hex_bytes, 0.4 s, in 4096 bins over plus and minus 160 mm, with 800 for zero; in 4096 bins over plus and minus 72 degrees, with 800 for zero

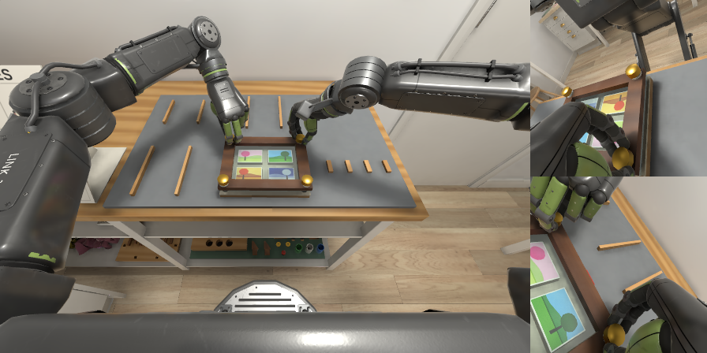R 97 382 406, 1 100 -1, -52 1 86, 16, tips 15 32 124, 24 63 124, 5 63 124, -10 43 56, -22 42 51. L -97 379 409, 0 100 0, -53 0 85, 17, tips 15 -32 124, 24 -64 125, 5 -63 124, -11 -43 56, -22 -42 51. Base. Head 0 54. Camera 450, 0 81 59, 100 0 0

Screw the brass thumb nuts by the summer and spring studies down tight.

800800800800800800BB87EE75981D81087D80F7FD863810800800800800800800800800800800800800B6E8068A381F80D7818107FD792812800800800800800800800800800800800
